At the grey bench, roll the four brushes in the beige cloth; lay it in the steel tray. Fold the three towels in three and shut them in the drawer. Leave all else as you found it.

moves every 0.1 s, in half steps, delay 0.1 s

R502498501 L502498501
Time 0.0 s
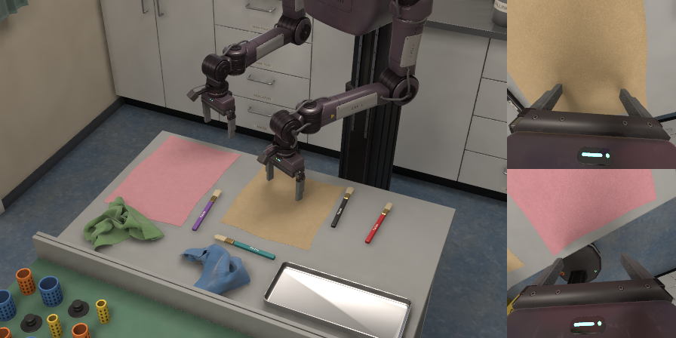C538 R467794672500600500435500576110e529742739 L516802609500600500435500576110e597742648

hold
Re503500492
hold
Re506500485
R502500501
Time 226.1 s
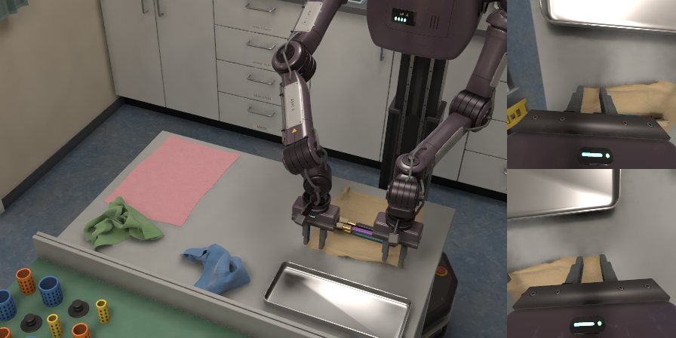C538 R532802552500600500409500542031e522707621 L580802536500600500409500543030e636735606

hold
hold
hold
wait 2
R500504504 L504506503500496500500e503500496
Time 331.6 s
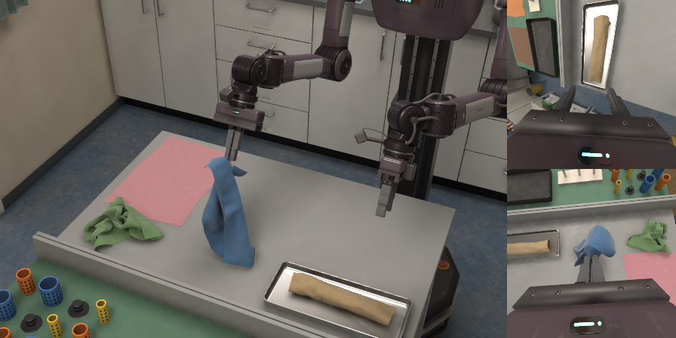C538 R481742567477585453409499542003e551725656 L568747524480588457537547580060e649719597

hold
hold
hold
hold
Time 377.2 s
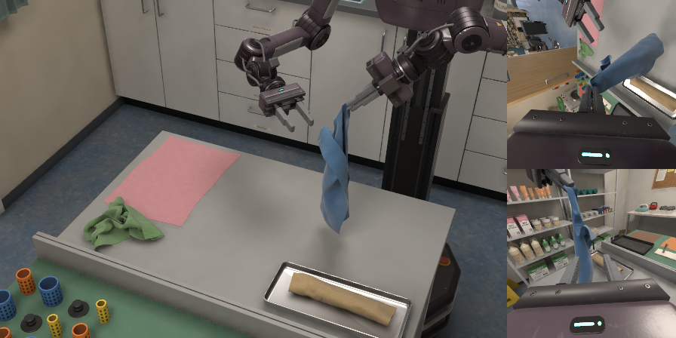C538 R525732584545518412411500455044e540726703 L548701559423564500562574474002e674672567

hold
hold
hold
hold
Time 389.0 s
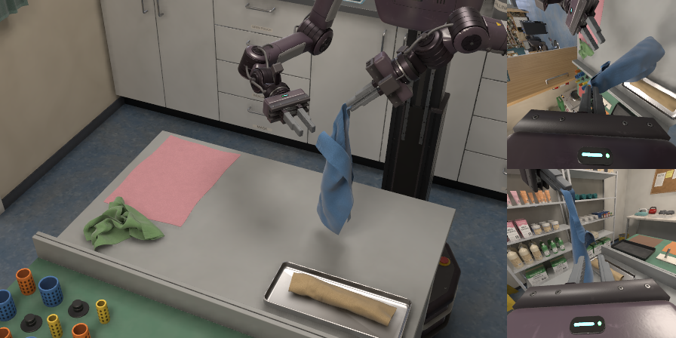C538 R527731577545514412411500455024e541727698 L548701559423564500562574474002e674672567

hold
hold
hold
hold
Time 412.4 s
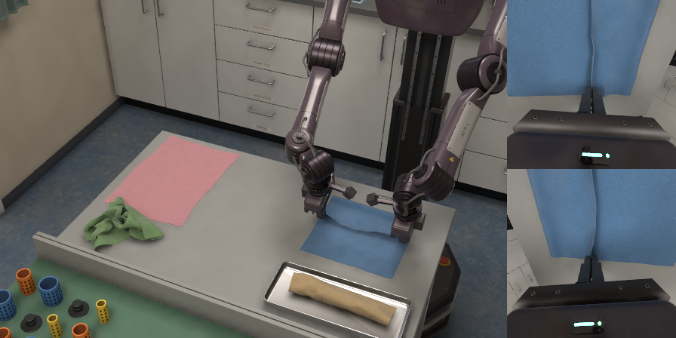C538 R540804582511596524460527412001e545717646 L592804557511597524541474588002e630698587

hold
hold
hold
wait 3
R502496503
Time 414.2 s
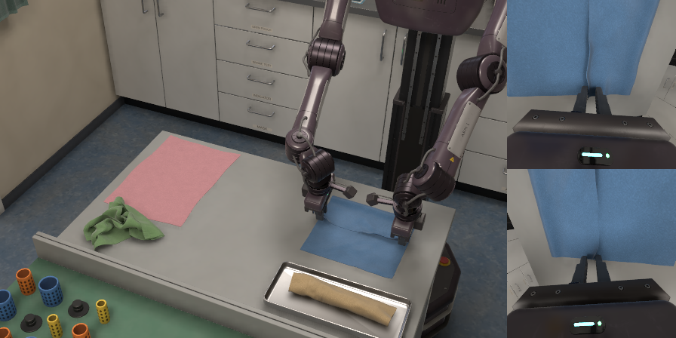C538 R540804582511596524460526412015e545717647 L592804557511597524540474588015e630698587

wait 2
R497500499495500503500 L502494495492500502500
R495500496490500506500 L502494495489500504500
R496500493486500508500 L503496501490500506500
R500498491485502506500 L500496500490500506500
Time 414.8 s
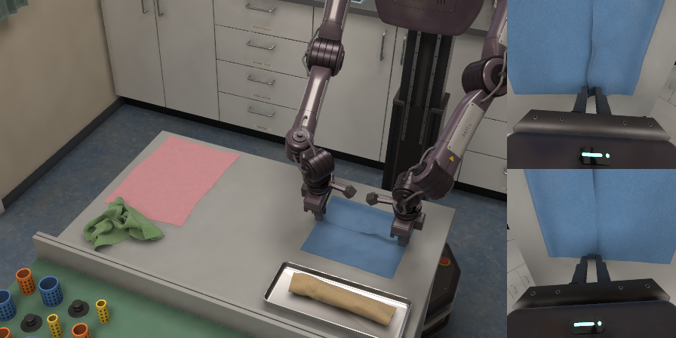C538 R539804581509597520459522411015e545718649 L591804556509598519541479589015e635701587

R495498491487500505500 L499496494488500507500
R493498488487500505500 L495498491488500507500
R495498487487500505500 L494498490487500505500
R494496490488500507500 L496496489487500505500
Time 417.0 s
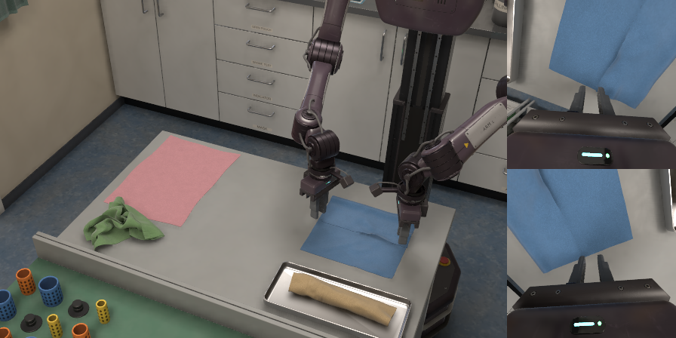C538 R537796574499600495429496430022e546725662 L588796550497600496508504600023e656709587

R501486497496532497500 L497486499500468504500
R500488500496532497503 L498486501500470504503
R500486500497532499500 L500486500499470503500
R499486498497532499500 L499488498499468503500
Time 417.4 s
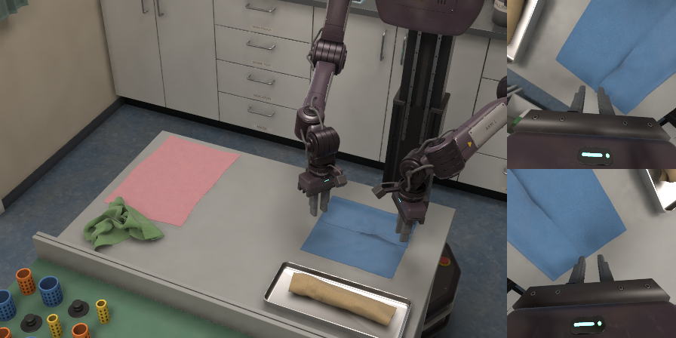C538 R537793573499600493414496450022e548726663 L587793549495600495484504599023e657711589

R502488499496532497500 L498490501499468503500
R502490499496530497500 L500490500499468503500
R500490500497530499500 L498488501500468504500
R500490500497532499500 L498490501500468504500
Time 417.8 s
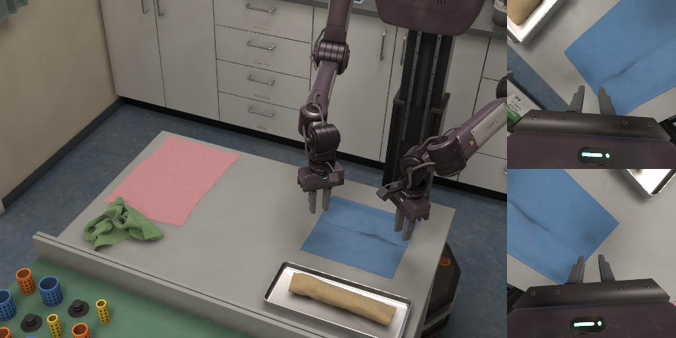C538 R537791572499600491404496472025e551727665 L587791548495600493460504592026e658712591

R500492500496532497500 L501492502499468503500
R500492500496532497503 L500490500497468504503
R501494502497532499500 L500492500497470504500
R503494501497530499500 L501494502499470503500
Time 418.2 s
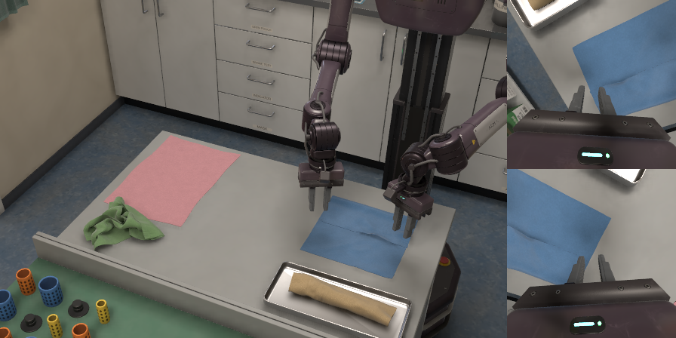C538 R536789572498599489400497496025e552727666 L587789548493599491439503579026e658715593

R500494500497530499500 L501494502499468503500
R500494500496532497500 L499494503500468504500
R501496502496532497500 L499496503500470504500
R501496502497532499500 L498496501499468503500
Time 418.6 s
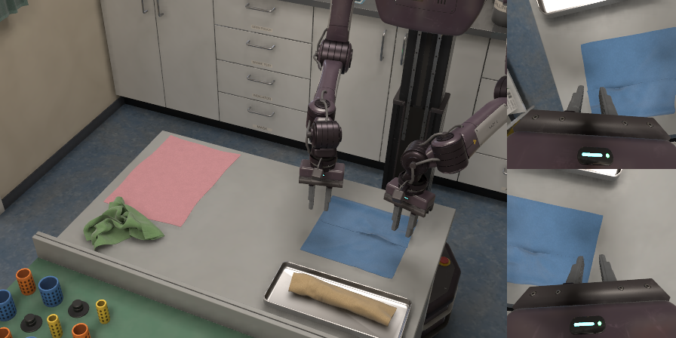C538 R536788571496599488402499520028e553728667 L587788548493599489422501562029e658717596

R501496502497532499500 L501496502499468503500
R499498503496528497500 L501496502499470503500
R499498503497518499500 L501498502499482503500
hold
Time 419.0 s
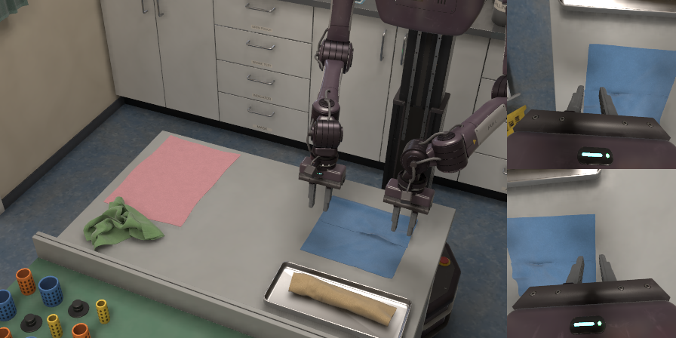C538 R536788572495599487409501541028e554728668 L587788548494599488410500543029e658719599

R501498502500500500500 L501498502
hold
hold
B506500500
B517500500
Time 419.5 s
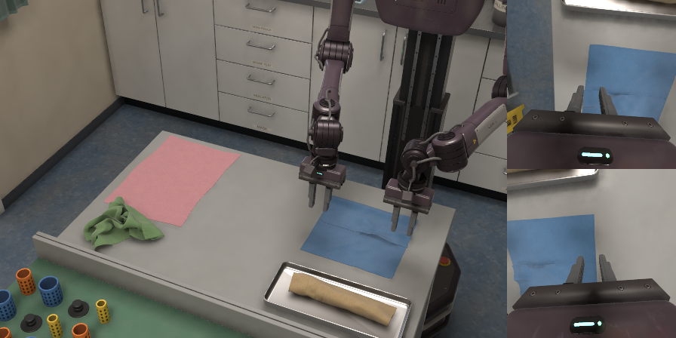C538 R536788571494599487409500542028e554728669 L586788548493599487409499542029e658719600

B528500500
B534500500
B534500501
B527500501
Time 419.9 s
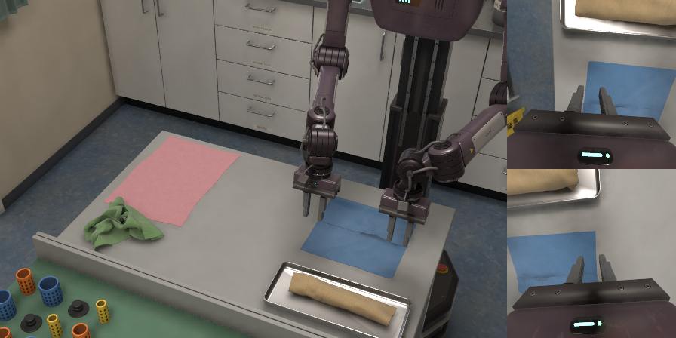C538 R531788560494599487409500542028e550728658 L581788536493599487410500543029e654719590

B516500500
hold
hold
hold
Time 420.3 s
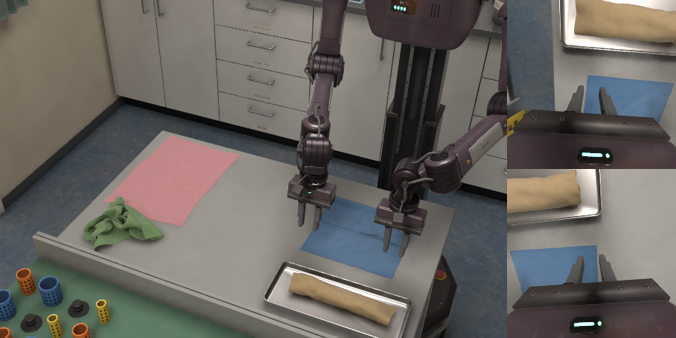C538 R529788554494599487409501542028e546728652 L579788531494599487410500543029e651719583

hold
hold
hold
hold
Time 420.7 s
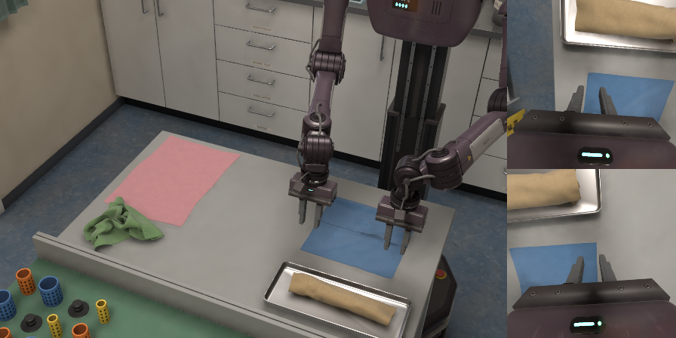C538 R529788555494599487409500542028e547728652 L579788532494599487409500542029e651719583

hold
hold
hold
R499524494505500497500 L491524496505500497500
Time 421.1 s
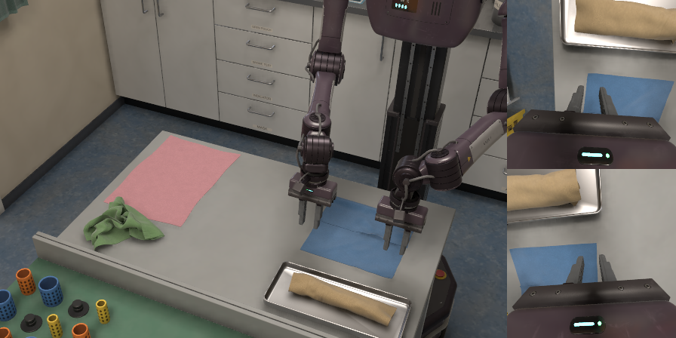C538 R529788555494599487409500542028e547728652 L579788532493599487409500543029e651719583

R498548485511500496500 L480548488510500494500
R498552485511500496500 L480552488510500494500
R498544492510500497500 L487544493509500495500
R501536497505500497500 L495534498
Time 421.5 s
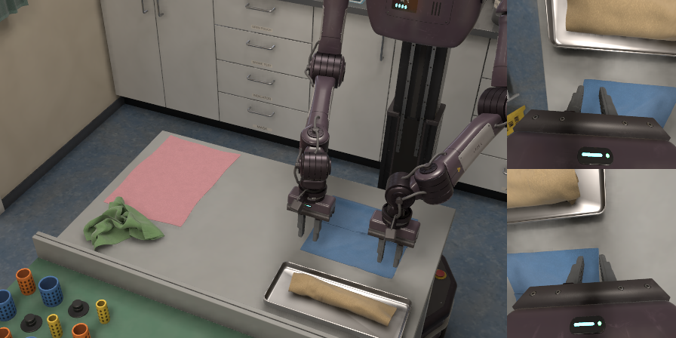C538 R528797552497600494409500542028e546726645 L576798529497600494409500542029e643716580

R503530501 L498528501502500499500
R503524501502500499500 L499524503
R501520502 L499520503502500499500
R500510500
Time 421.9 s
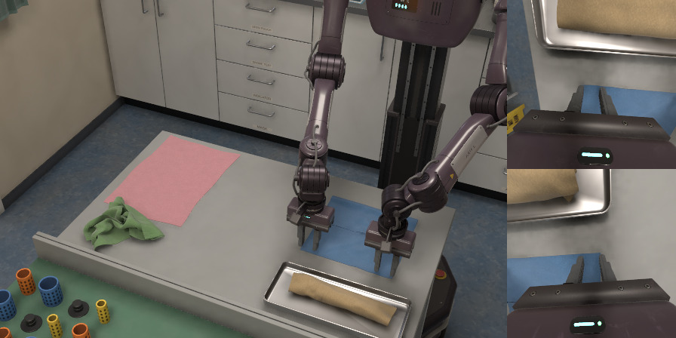C538 R529804552498600497409500542028e545724640 L575804529499600496410500543029e638713578

hold
hold
L503498505
R500498504
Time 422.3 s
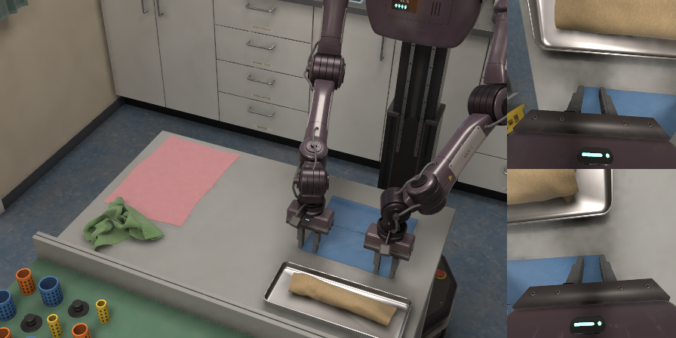C538 R529805551498600497409500542028e545723639 L574805529499600497409500542029e637712578

hold
R498500501 L501498502
hold
hold
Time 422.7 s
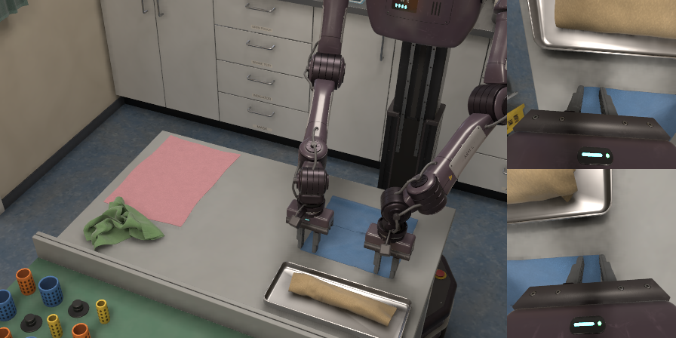C538 R528805551498600497409500542028e545723639 L575805529499600497409500542029e637712578

R501498502
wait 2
R503500501 L501500502
R506500499 L501502502
hold
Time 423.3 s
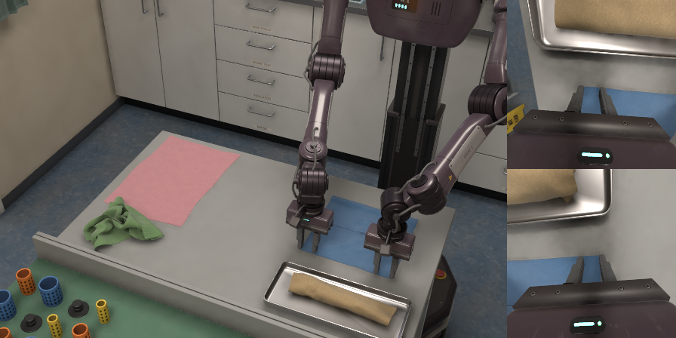C538 R529805551498600497409500542028e545723639 L574805529499600497409500542029e637712578

L504498503
hold
hold
hold
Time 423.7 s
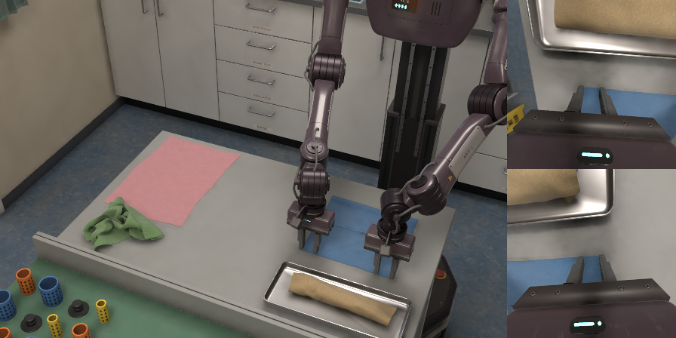C538 R529806551498600497409500542028e545723638 L575806529499600497409500542029e637712578

R501500502
L501500502
R501502502 L501502502
R501506502 L502504503501500502497
R501506502 L502504503501498502496
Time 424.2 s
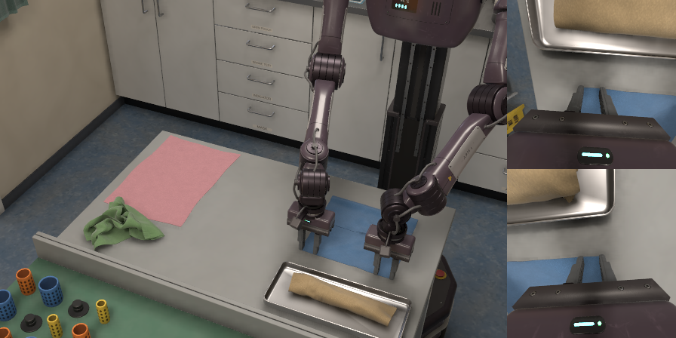C538 R529806551498600497409500542028e545723638 L574806529499600497409500542029e636712578

R501508502 L502506503500498500509
R501506502
hold
hold
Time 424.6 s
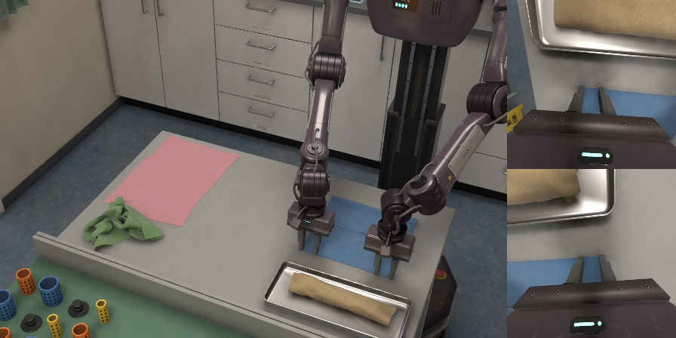C538 R529806551498600497409500542028e545722637 L574806529498600497409500542025e636712578

R502506503500500500493 L504506503500500500494
R504506503 L502504503
R505504502500502500490 L500504504500500500490
R505506502 L498504505
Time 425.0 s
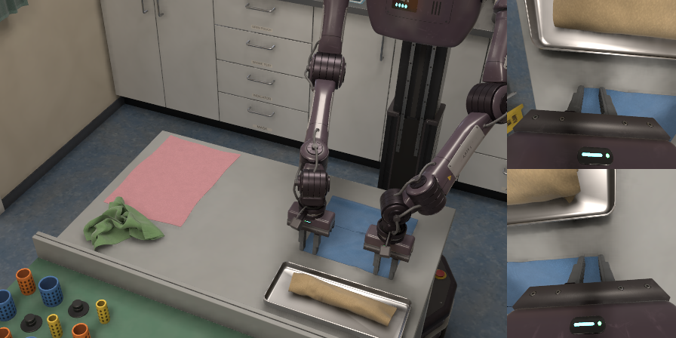C538 R529806551498600497409500542019e545723637 L574806529498600497409500542028e635712578

R505506502500500500494 L497504506500500500490
R507504501 L498504505500500500494
R505506502500500500496 L498504505500500500491
R507506501 L497504506
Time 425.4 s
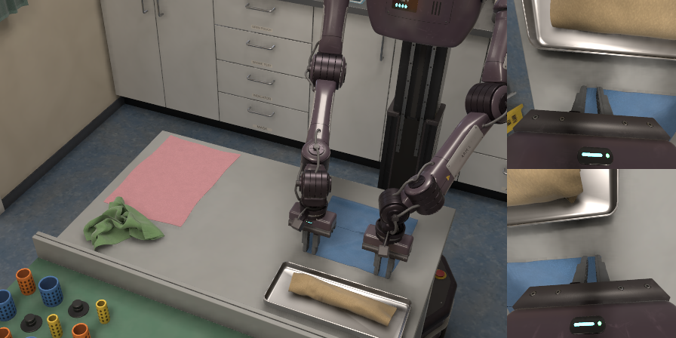C538 R530806550498600497410500543013e545722637 L573806529498600497409500542019e635712578

R508506502500500500497 L497504506500500500491
R508504502 L497504506
R506506503500498500495 L498504505500500500495
R505506502 L497504506500500500495
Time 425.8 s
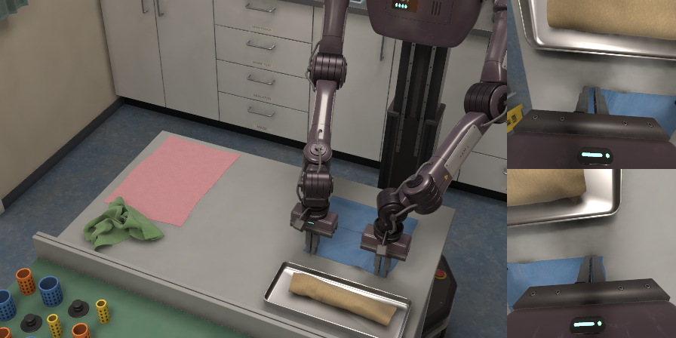C538 R531806550498600497410500543000e545722637 L572806529498600497409500542010e634711578

R505506502 L498504505500500500495
hold
hold
R502504503
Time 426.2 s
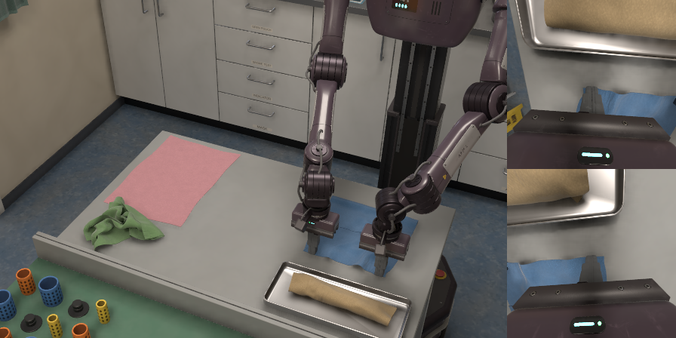C538 R532806549498600497409500542000e545722636 L572806530498600497409500542000e634711578

L502506503
R502506503
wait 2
R502504503 L502504503
hold
R500504504 L504502503
R497502506 L508502502
